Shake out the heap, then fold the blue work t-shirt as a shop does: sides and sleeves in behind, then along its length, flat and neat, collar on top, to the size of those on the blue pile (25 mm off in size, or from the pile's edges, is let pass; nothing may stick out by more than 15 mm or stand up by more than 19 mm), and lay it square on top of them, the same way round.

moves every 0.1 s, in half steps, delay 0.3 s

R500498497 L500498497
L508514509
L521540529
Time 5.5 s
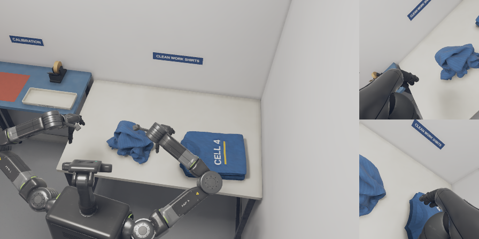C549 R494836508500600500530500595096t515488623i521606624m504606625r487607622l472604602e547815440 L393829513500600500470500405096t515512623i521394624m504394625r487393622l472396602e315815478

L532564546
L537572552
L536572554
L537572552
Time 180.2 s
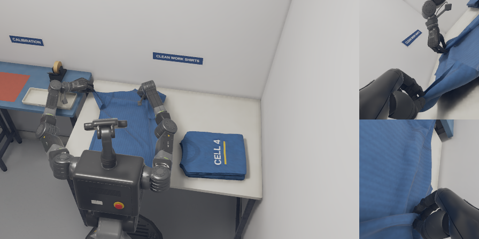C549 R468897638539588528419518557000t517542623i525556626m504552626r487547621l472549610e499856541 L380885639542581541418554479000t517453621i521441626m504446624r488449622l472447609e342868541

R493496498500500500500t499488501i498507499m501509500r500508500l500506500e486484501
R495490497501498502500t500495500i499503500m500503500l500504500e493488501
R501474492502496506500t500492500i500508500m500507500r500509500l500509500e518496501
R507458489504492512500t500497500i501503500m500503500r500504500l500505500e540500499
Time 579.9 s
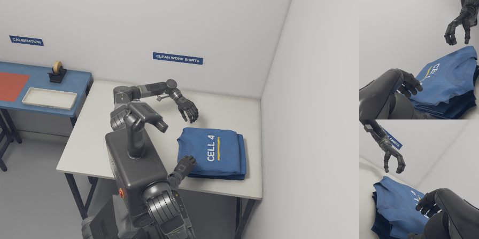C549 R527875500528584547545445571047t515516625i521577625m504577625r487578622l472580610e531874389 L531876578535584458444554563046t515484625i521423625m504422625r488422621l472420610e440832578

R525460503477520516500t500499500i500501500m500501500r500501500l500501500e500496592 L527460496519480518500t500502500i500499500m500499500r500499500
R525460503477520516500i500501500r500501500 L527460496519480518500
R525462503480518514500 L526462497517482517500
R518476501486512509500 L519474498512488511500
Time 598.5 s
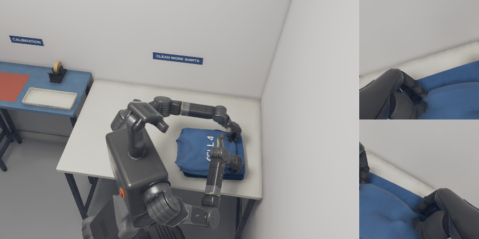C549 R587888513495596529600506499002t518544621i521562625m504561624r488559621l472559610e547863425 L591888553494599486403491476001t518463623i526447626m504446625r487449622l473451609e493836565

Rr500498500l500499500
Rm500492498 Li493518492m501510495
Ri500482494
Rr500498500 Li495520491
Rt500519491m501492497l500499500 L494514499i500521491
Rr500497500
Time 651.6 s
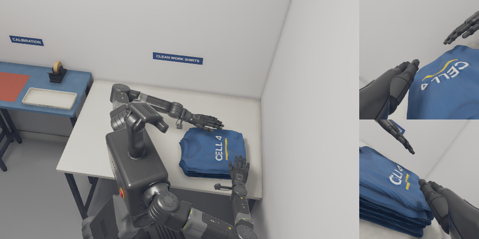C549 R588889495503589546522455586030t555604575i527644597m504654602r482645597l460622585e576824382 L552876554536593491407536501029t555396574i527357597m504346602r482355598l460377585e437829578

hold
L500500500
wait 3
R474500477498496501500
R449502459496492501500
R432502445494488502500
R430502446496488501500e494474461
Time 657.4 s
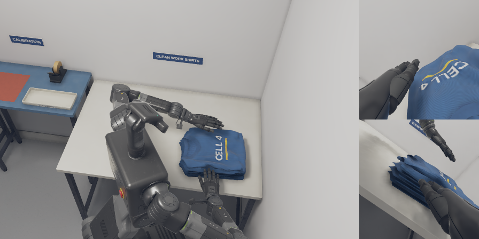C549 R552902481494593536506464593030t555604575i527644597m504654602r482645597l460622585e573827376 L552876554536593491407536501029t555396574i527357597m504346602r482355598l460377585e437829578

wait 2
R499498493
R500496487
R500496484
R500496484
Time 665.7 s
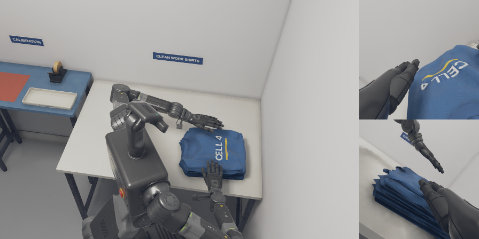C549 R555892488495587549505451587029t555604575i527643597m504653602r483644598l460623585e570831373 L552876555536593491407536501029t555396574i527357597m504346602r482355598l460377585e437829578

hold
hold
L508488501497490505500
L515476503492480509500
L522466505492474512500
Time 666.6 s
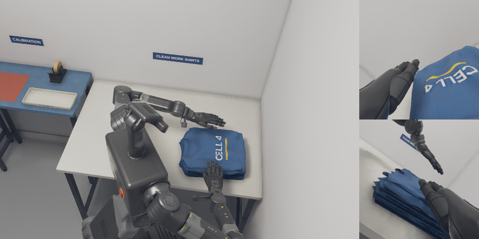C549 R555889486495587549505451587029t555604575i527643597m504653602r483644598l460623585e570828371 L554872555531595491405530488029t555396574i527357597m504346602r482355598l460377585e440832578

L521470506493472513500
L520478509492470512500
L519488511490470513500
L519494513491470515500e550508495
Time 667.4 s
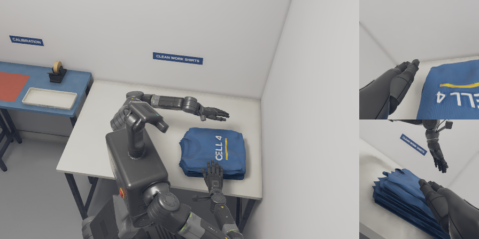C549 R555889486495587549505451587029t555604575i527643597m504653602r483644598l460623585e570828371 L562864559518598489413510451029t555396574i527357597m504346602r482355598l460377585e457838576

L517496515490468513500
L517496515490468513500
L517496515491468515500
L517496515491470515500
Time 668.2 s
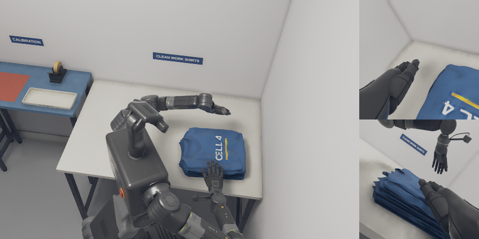C549 R556889486495587549505451587029t555604575i527643597m504653602r483644598l460623585e570828371 L568864565505598480442487420029t555396574i527357597m504346602r482355598l460377585e477839571

L515496516491468515500
L515496516490468513500
L515496516490468513500
L517496515490468513500
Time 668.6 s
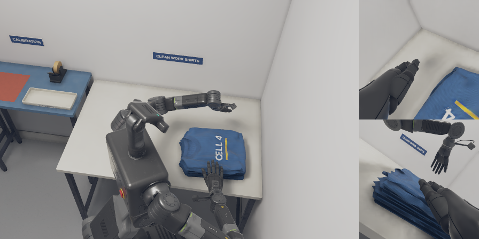C549 R556889486495587549505451587029t555604575i527643597m504653602r483644598l460623585e570828371 L572864567500597474462476411029t555396574i527357597m504346602r482355598l460377585e487838568

L517496515491470515500
L510496510495480509500
hold
hold
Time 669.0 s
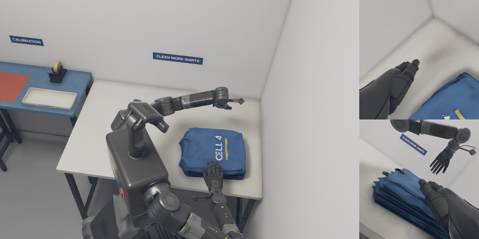C549 R556889486495587549505451587029t555604575i527643597m504653602r483644598l460623585e570828371 L575863570498595468481468407029t555396574i527357597m504346602r482355598l460377585e496834564

hold
hold
hold
Lt511508505i499505506m500503503
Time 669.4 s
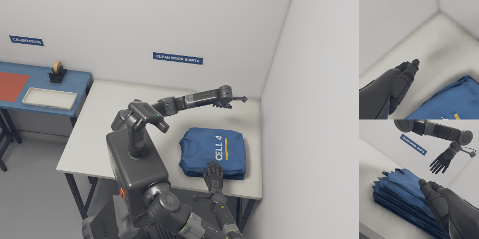C549 R556889486494587549505451587029t555604575i527643597m504653602r483644598l460623585e570828371 L576863571496594466491465407029t555396574i527357597m504346602r482355598l460377585e500832562

Lt523532521i497515515m500513512r501505505l501501502
Lt514562538i496524520m500530519r503514513l504506507
Lt480585545i496530520m500531517r504528520l508512513
Lt442586530m500529512r504530517l509514513
Li499514507m500518505l507509508
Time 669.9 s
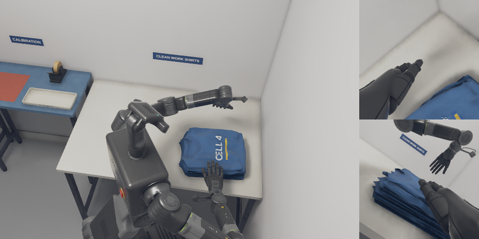C549 R556890486494587549505451587029t555604575i527643597m504653602r483644598l460623585e570828371 L576863571497594466491466407034t567405580i525362603m504351606r482356599l460377585e500832562

Lt470529499m500512502r501512504
Lt488510497l502505503
L500500500t494501499i500503501m499505500r500505501l502505503
L510514497496498501500
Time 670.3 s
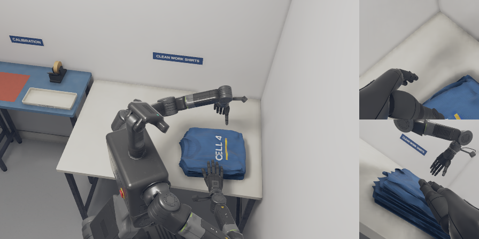C549 R556889486494587549505451587029t555604575i527643597m504653602r483644598l460623585e570828371 L576863571497594466491466407096t528502626i522391623m504388625r487388620l470391599e500832562

L522528495493498501500t498496501i500502501r500503500l500501501
L531538493490498500500t499495501r500504500
L533538494490498500500t500490502i500502500m500502500r500505500l499501500
L533540494490496500500t500497500i500501500r500502500l500502501
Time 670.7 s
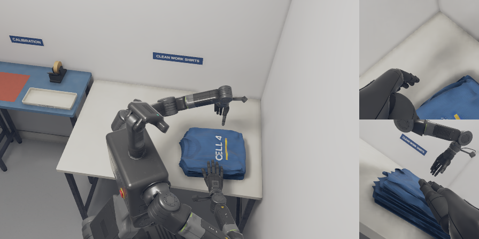C549 R555889486495587549505451587029t555604575i527643597m504653602r483644598l460623585e570828371 L577864571497594465491465407096t516510623i521397625m504396625r487395621l473400605e500833562

L531538493492496499500t500499500i500504500m500505500r500504500
L521534494494496499500m500505500
L508526494t500497500i500501500m500501500
L499524496t500485501i500505501m500502500
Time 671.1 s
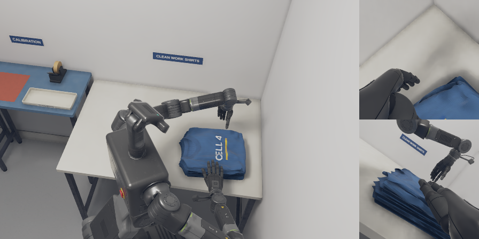C549 R556890486494587549505451587029t555604575i527643597m504653602r483644598l460623585e570828371 L583871570496591459493458409088t515502625i521400626m504398625r487400621l472401605e506832557

L498524494t500500499i500501500
L498524494t500504499
L498524494t500508499
L496516495
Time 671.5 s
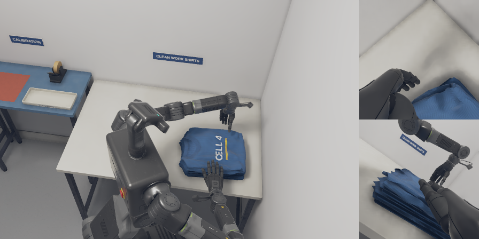C549 R556889486494587549505451587029t555604575i527643597m504653602r483644598l460623585e570828371 L586878569497590456495456410082t515499625i521403626m504401625r487403621l472402606e508833554

hold
hold
hold
hold
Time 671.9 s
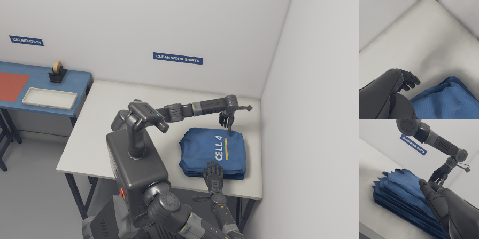C549 R556889486494587549505451587029t555604575i527643597m504653602r483644598l460623585e570828371 L586882568497590456495456410084t515503624i521404626m504403625r487403621l472402606e508835553

hold
L498496501
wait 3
L497498493e497498505
L494498487
L493498482499502498500
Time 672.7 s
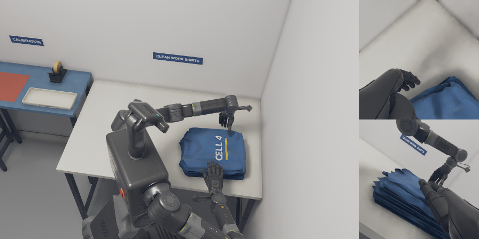C549 R556889486494587549505451587029t555604575i527643597m504653602r483644598l460623585e570828371 L586882568497590456495456410085t515503624i521403626m504403625r487403621l472402606e507835553

L493498482
L496500485
L497500487
L497500487
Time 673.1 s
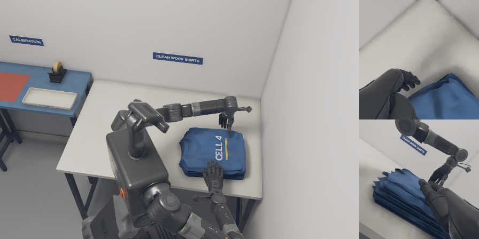C549 R556889486494587549505451587029t555604575i527643597m504653602r483644598l460623585e570828371 L585882566497590456494456410085t515503624i521403626m504403625r487403621l472402606e506835554

L497498487
L497496487
L498496488
L498498488
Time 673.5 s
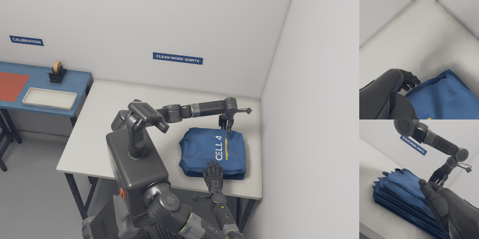C549 R556889486494587549505451587029t555604575i527643597m504653602r483644598l460623585e570828371 L585883563497590456494456411085t515503624i521403626m504403625r487403621l472402606e506837554

L498498488
L497498487
L497498487
L497498487
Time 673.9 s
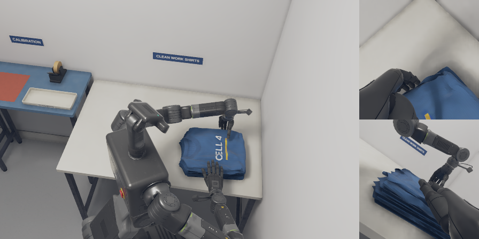C549 R556889486494587549505451587029t555604575i527643597m504653602r483644598l460623585e570828371 L585882561497590456494456411085t515503624i521403626m504403625r487403621l472402606e506837553

L498498488
hold
hold
L498498510
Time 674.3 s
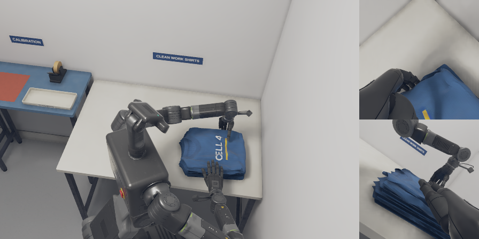C549 R556889486494587549505451587029t555604575i527643597m504653602r483644598l460623585e570828371 L585882559497590456494456411085t515503624i521403626m504403625r487403621l472402606e506838553

L499496521
L498496530
L498496532
L497496531
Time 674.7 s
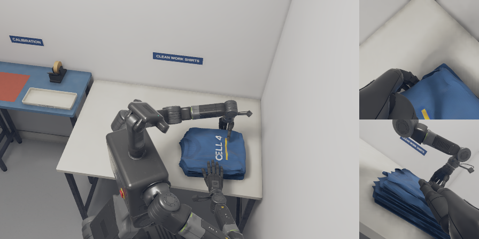C549 R556889486494587549505451587029t555604575i527643597m504653602r483644598l460623585e570828371 L585882559497590456494456411085t515503624i521403626m504403625r487403621l472402606e506838553

L495494529
L481496518
L464498509
L450502499
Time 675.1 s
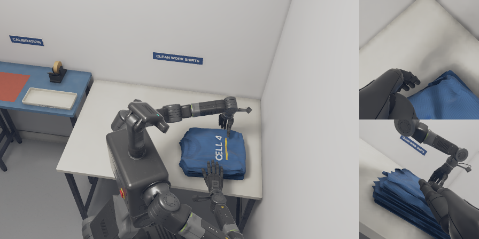C549 R556889486494587549505451587029t555604575i527643597m504653602r483644598l460623585e570828371 L585882565497590456494456411085t515503624i521403626m504403625r487403621l472402606e506837554

L449500498
L449500498
L453500497
L468500492
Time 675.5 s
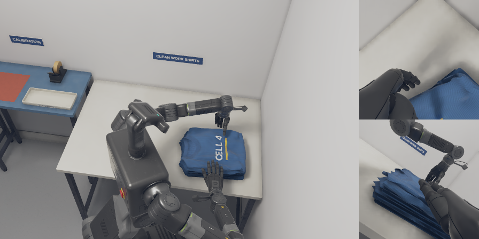C549 R556889486494587549505451587029t555604575i527643597m504653602r483644598l460623585e570828371 L578882566497590456494456411085t515503624i521403626m504403625r487403621l472402606e501839557

L486498489
L497496487
L499498486
L499498486
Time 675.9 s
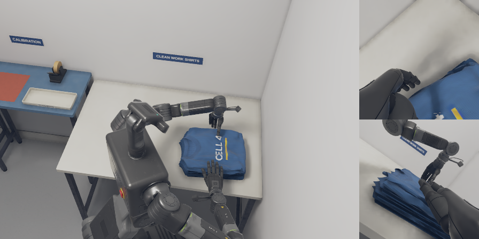C549 R555889486494587549505451587029t555604575i527643597m504653602r483644598l460623585e570828371 L571883566498590456494456410085t515503624i521403626m504403625r487403621l472402606e493843560

L499498486
L499498486
L499498486
L499498486
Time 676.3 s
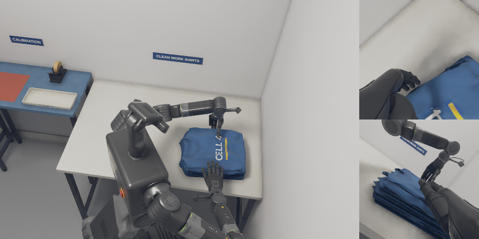C549 R556890486494587549505451587029t555604575i527643597m504653602r483644598l460623585e570828371 L571882563497590456494456411085t515503624i521403626m504403625r487403621l472402606e493844560

L499498486
L499498486
L498498488
L498498491
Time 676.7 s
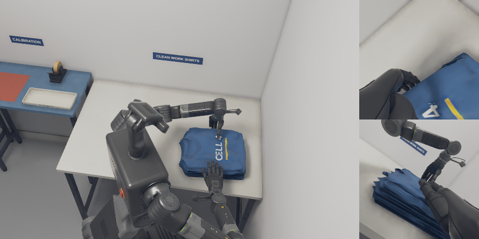C549 R556889486494587549505451587029t555604575i527643597m504653602r483644598l460623585e570828371 L571882561497590456494456411085t515503624i521403626m504403625r487403621l472402606e493844559

L499498498
L501496507
L504496517
L506494523
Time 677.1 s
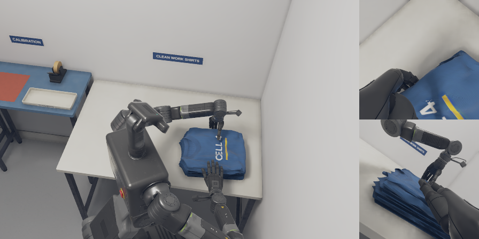C549 R556889486494587549505451587029t555604575i527643597m504653602r483644598l460623585e570828371 L571882559497590456494456411085t515503624i521403626m504403625r487403621l472402606e493845559

L506496526
L507494525
L507496525
L507494525
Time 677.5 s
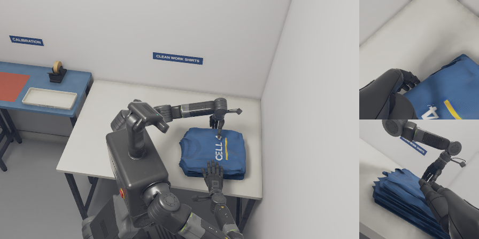C549 R556889486494587549505451587029t555604575i527643597m504653602r483644598l460623585e570828371 L572882561497590456494456411085t515503624i521403626m504403625r487403621l472402606e494844559

L506496523
L503496516
Le502490506
hold
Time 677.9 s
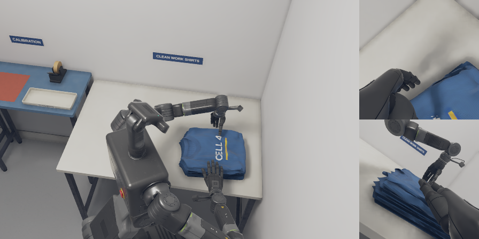C549 R556889486494587549505451587029t555604575i527643597m504653602r483644598l460623585e570828371 L574882567497590456494455411085t515503624i521403626m504403625r487403621l472402606e495842560

hold
hold
hold
R509500482496500501500 L498478501t500498500i500502500m500503500r500502500l500501500
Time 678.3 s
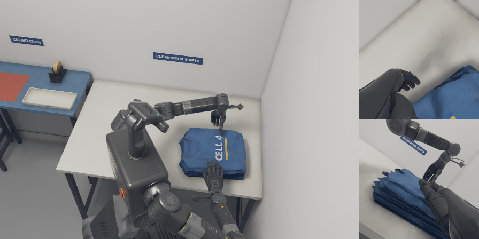C549 R556889486494587549505451587029t555604575i527643597m504653602r483644598l460623585e570828371 L574881569497590456494456411085t515503624i521403626m504403625r487403621l472402606e496840560

R519502466494500502500 L498458501t500494501i500501500m500501500r500505500l500504502
R528502455493500501500 L500444503t500483501i499507501m500504500
R526502453493500501500 L498446501t500495500i500503500m500504500r500504500l500499500
R525502454490500500500 L498446504i500503499m500505500r500503500l500503501
R523504458 L498446504500502500500t500502499i500501499m500505500r500505500l501504502
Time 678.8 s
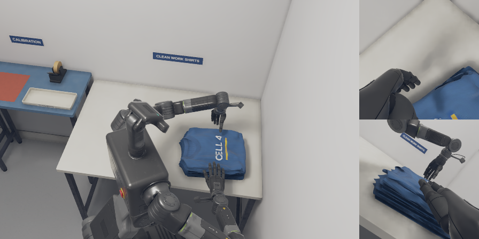C549 R558890482494588547506454588029t555604575i527643597m504653602r483644598l460623585e570826369 L574877569497590456494456411080t515499625i521405626m504404625r487406621l472404607e496839561

R519506472493500501500 L493458503502514499500i500503500m500505500l500505502
R511508486 L486472501502526496500t500495500m500501500r500505500l500505501
R509508498m500500499 L480480501502534493500t501484500i500509501m500504500
R506510501 L478482502502536493500t500495500i500504500m500505500r500505500l500504500
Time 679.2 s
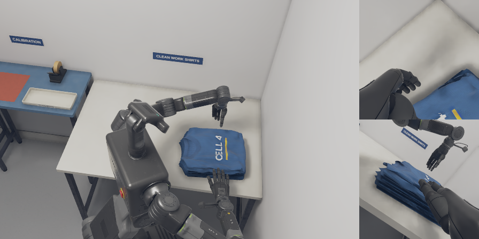C549 R562891474494590542506458591029t555604575i527643597m504653602r483644598l460623585e569821364 L574868570497590456494456411070t515495624i521409625m504410625r487410621l472408608e498835562

R506510501497500500500 L480482501502536493500l500503500
R506510498m500501500 L480482501502536493500t499502500i500502499m500505500r500505500l500504500
R509510498m500500501 L482482499502536493500i500504500m500505500
R507510499m500500501 L480482501502536493500t500496500i500505500m500505500r500505500l500504500
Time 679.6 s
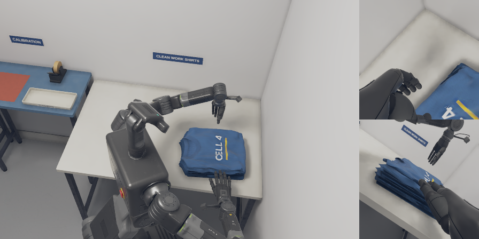C549 R565893473493591541506460591029t555604575i527643597m504653602r483644598l460623585e569821363 L571863570491591459472458414054t516485624i521416626m504415625r487416621l472414609e494834566

R507510499499500498500 L480482501501536494500i500505500m500504500r500503500
R506510498497500500500 L480480501501536494500t500494500m500502500r500505500l500505500
R506508498 L480480501503536495500t501485498i500508499m500504499r500503500
R507508499 L482482499502536493500t500497500i500504500m500505500r500504500l500503500
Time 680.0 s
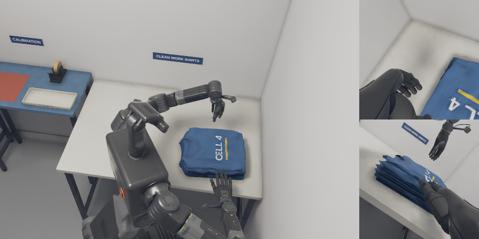C549 R566895473493592540506461592030t555604575i527643597m504653602r483644598l460623585e569821364 L567861571486592463451461422049t515485624i521420626m504421625r488421621l472419609e488834569

R507510499 L480482501502536493500t500499500i500504500r500503500l500503500
R507510499499500498500 L479482499502536493500t500497500i500502500m500501500r500505500l500505500
R506510498497500500500 L479480499502536493500t501485497i500508499m500503499e473488517
R506510498 L479482499502536493500t500498500i500504500m500505500r500504500
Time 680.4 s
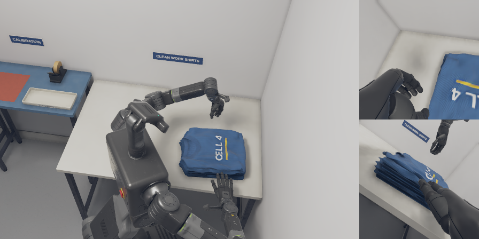C549 R568898472493592538506462592030t555604575i527643597m504653602r483644598l460623585e570822365 L564857571481593468432464436034t515476624i521427625m504426625r488426621l472423609e483833572

R507508499 L480482501502536493500t499501501i500503500m500504500r500503500l500503500
R507508499 L480480501503536495500t499503502i500503501m500504501r500505500l500505500
R506508498497500500500 L482480499502536496500m500504501
R506510498 L480482498501534494500t500498500i500501500m500501500
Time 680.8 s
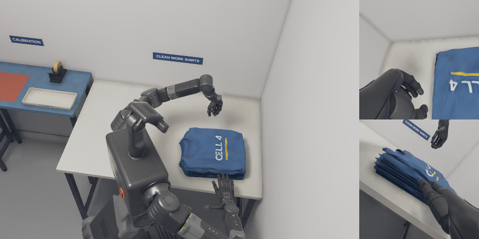C549 R569900472493593537506463593030t555604575i527643597m504653602r483644598l460623585e570823366 L560854571478594475417469454023t516470623i521432625m504430625r488431621l472428609e478832575

L486488499499522496500t501490498i500505499m500503499
R502502499 L492494499500510497500t500499500i500501500m500502500
Lm500502500
hold
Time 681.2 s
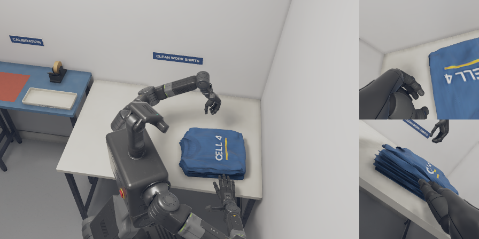C549 R571902472493593536506464593030t555604575i527643597m504653602r483644598l460623585e570823367 L556851572477595481408472474021t515471624i521435625m504434625r488435621l472433609e475830576

hold
Lt500501500
Lt500501500
R496498498
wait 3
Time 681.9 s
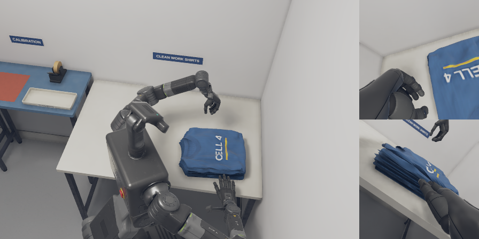C549 R571902472493593536506464593030t555604575i527643597m504653602r483644598l460623585e570824367 L556851572477596482407473476019t515470624i521436626m504436625r488435621l472433609e473830577

R499500506
R500500513502500499500
R500500516
R500500513
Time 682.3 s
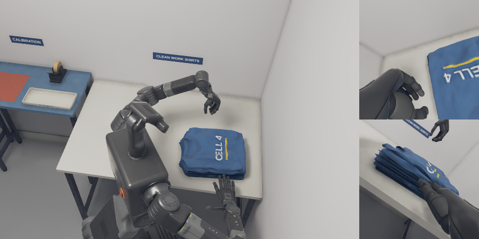C549 R571902472493593536506464593030t555604575i527643597m504653602r483644598l460623585e570824367 L556851572477596482407473476020t515471624i521436626m504436625r488435621l472433609e473830577

R499498511
R498498510
R498498510
R498498510
